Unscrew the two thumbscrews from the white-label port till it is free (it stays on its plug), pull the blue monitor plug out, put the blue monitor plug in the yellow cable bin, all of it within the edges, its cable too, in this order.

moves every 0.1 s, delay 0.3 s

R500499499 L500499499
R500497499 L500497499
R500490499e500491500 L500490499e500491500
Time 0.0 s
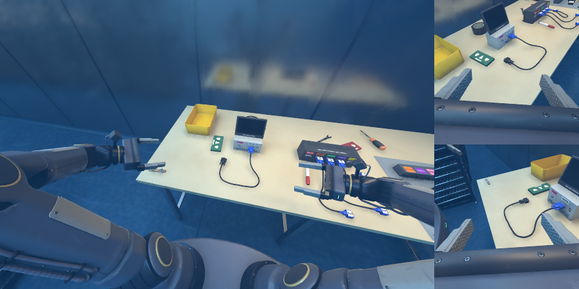C545 R576620323418534546550502587110e595546247 L445614349580541544541516410110e425541268

R500481499e500482500 L500481499e500482500
R500476499e499477499 L499476499e500478499
R500475498e498478499 L499475499e501478498
R499478498e499479500 L500478498e501479499
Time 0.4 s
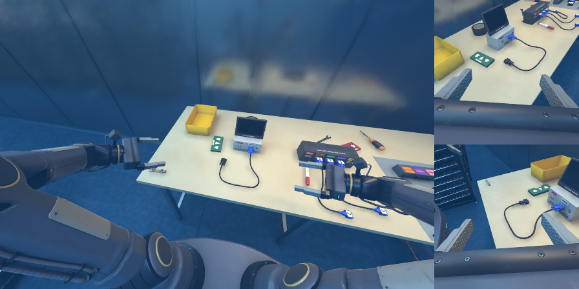C545 R576619323418534546550503587110e595546247 L445614349580541544541516410110e426541268

R500484499e503481502 L501484499e499480503
Re504490502 L500493499e498488504
hold
hold
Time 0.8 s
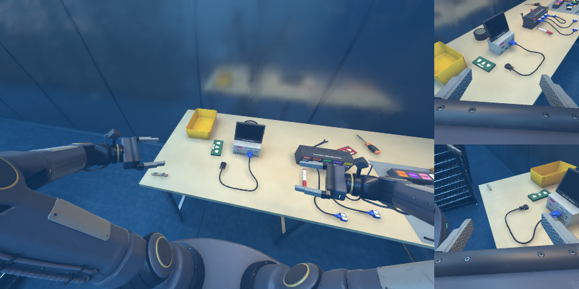C545 R576619323418534546550502587110e595546247 L445614349580541544541516410110e426541268

hold
hold
hold
B502504493
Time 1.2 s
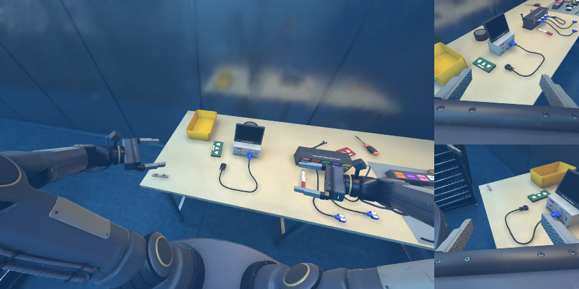C545 R576620323418534546550503587110e596546247 L445615349580541544541516410110e425541268

B507511482
R498499500 B512520469
B517527457
B521533447
B525538438
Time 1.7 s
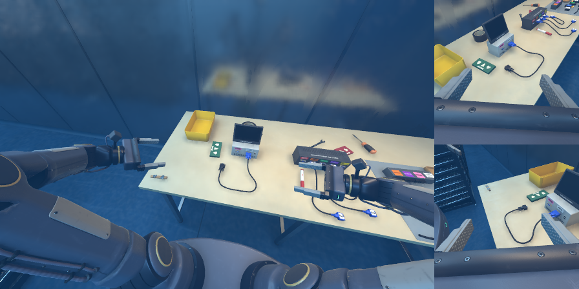C545 R575620324418534546550502587110e594546247 L445614349580541544541516410110e424541271

B527541432
B530544426
B531546424
B531547423
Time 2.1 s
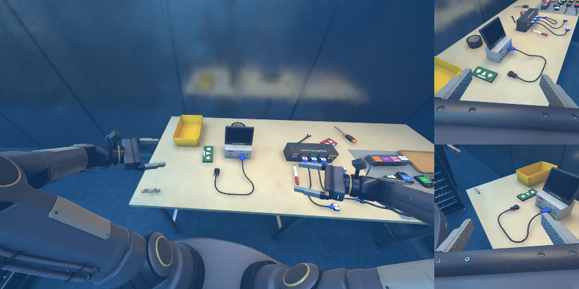C545 R576620323418534546550502587110e593546246 L445614349580541544541516410110e424541273

B530544427
L500499499 B527540434
B524537439
B520532448
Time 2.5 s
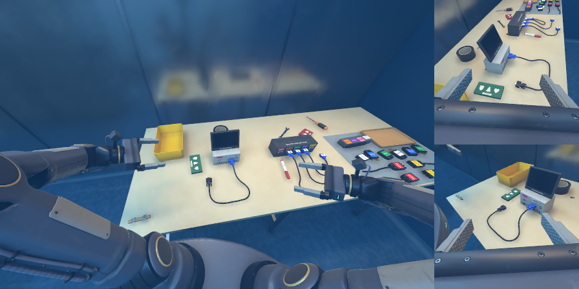C545 R576620323418534546550503587110e594546246 L446615349580541544541516410110e425541272

B516525459
B511517472
B506509484
hold
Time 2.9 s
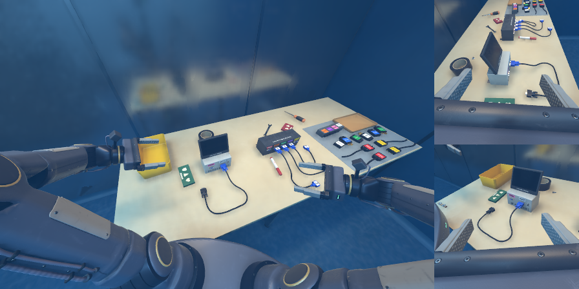C545 R576620323418534546550503587110e595546246 L445615348580541544541516410110e426541270

hold
hold
hold
hold
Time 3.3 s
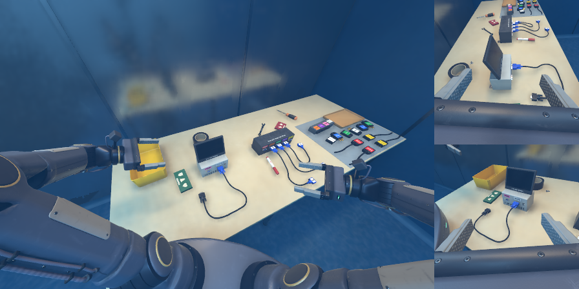C545 R576620323418534546550503587110e595546247 L445614348580541544541516410110e426541268

hold
hold
L504498500500498500460
L508497501500496501460
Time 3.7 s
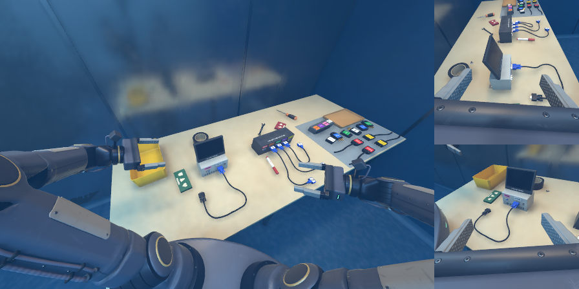C545 R576620323418534546550503587110e595546247 L445614349580541544541516410110e425541268

L515496503499494502460
L522494505498491502460
L527494506498488502468
L532495507498485503500
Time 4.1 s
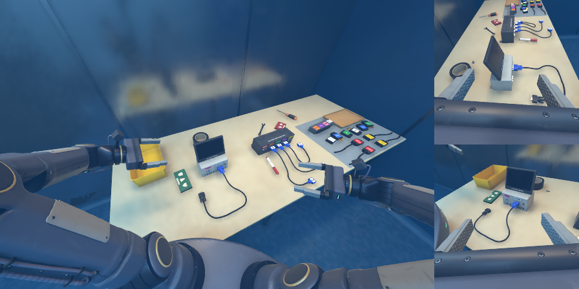C545 R576620323418534546550503587110e595546247 L449614350577542548546516412087e427540265

L535496508497484504500
L535498508497483504500
L533501508497482504500
L530504507497483504500
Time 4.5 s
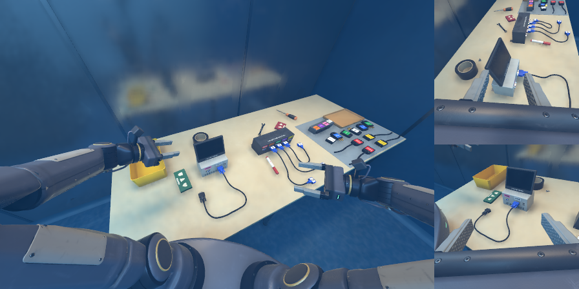C545 R575620323418534546550503587110e595546247 L463612353564548561562515423055e430540253

L522503505498488503500
L514503502499492502500
L508503501499494501500
L508503501500495501500
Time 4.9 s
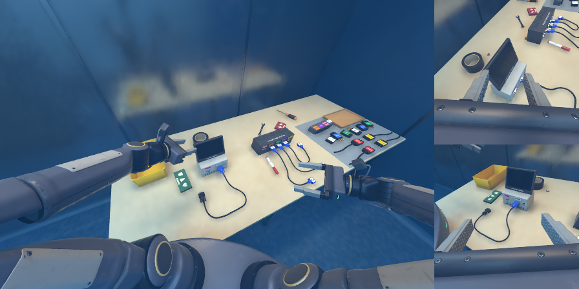C545 R575620323418534546550503587110e595546247 L475613357545554571577516439055e429540251

L508501502500495501500e506497506
L509501501500495501500e514495504
L508502502499494501500e518495504
L510503501499495501500e520495504
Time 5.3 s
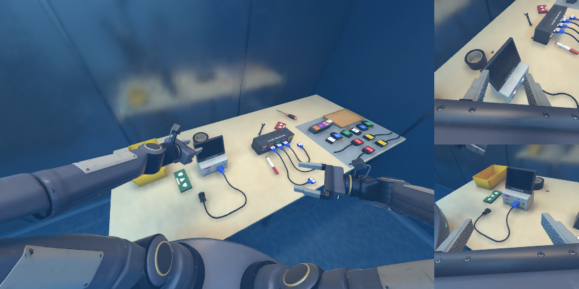C545 R576620323418534546550503587110e595546247 L480614357538555574582517445055e430540254

L510503501499495501500e522494505
L510504501499494501500e524494505
L510504502499494501500e524496505
L510505501499494501500e525497504
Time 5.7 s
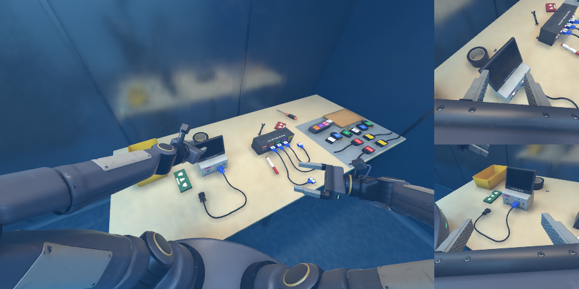C545 R575620323418534546550503587110e595546247 L483616358531557576586518452055e438537256

L512507501499493502500
L517512503498489503500
L522516505498486503500e580506498
L523519504498485504500e561509507
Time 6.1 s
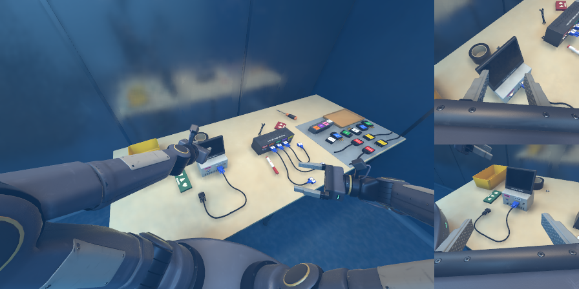C545 R576620323418534546550503587110e595546247 L488618360521558578590519461055e451536257

L521521503497484504500e546510514
L520524503497483503500e542512518
L521526503497483503500e541516520
L521527503497483503500
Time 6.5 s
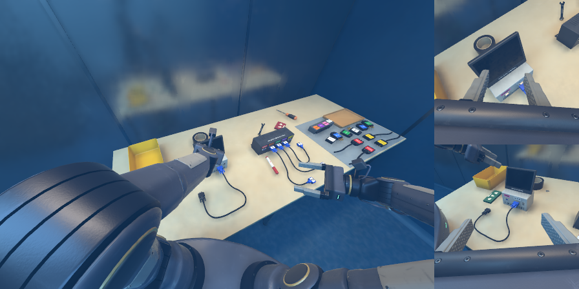C545 R575620323418534546550503587110e595546247 L498627362500562579595524482055e479539260

L520528502497483503500e543523519
L520529502497483503500e545528517
L519530502497483504500
L518529501497484504500
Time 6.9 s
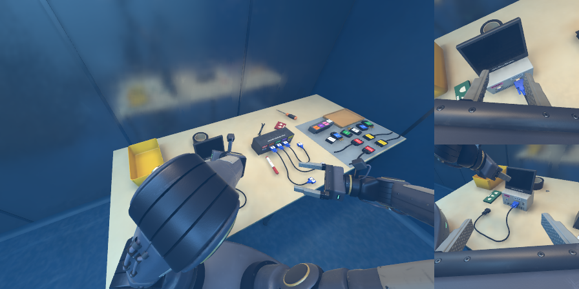C545 R575620323418534546550503587110e595546247 L507639364476564573596528506055e498548268

L517528501497485503500
L515524501498487502500
L511519501498490502500
L507513500499493501500
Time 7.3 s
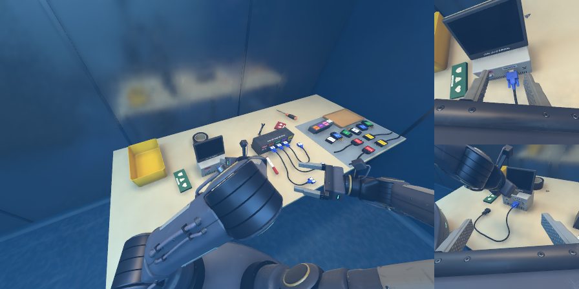C545 R575620323418534546550503587110e595546247 L516652364456565561590535528055e513562277

L504508500499496500500
L502504499500498500500
hold
L499499499500500500500
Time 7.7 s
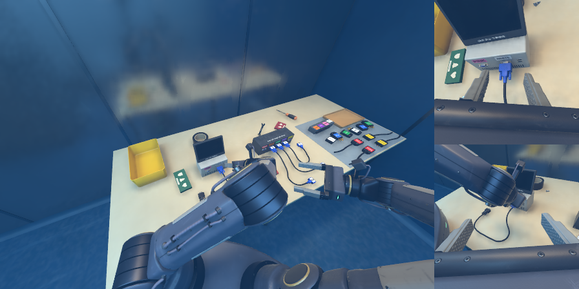C545 R575620323418534546550503587110e595546247 L520659365447566554585537537055e518569282

hold
L498499499
L494496499
L489492498
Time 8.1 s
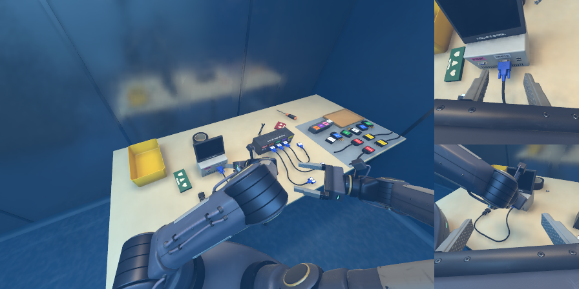C545 R575620323418534546550503587110e595546247 L520659365447566554585537538055e519570282

L481487496
L473481494
L465476492
L460473491
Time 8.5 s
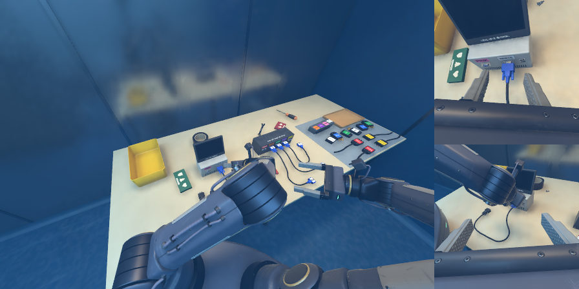C545 R575620323418534546550503587110e595546247 L516656364447566554585537538055e516567281

L458471490
L456470490e467472488
L457471491500499500500e464474489
L456470491e463476488
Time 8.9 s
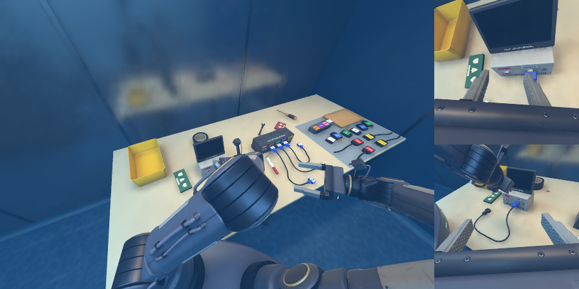C545 R575620323418534546550503587110e595546247 L500645361447566554585537538055e506555275

L456470490e461478486
L456471490e459480485
L456471490e456482485
L457471491e453485485
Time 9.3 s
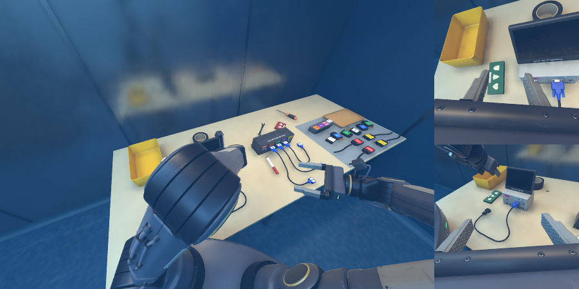C545 R575620323418534546550503587110e595546247 L481632357447566553585537538055e489543270

L458471491e449488486
L456470490e441492486
L456470490e432497488
L458471490501499501500e420505496
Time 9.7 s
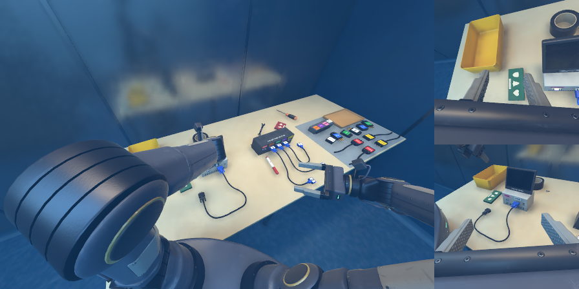C545 R575620323418534546550503587110e595546247 L463620354447566553585537538055e467536263

L468478493e422512508
L478487495500499501500e426521524
L483489496e432528530
L483488496e448528521
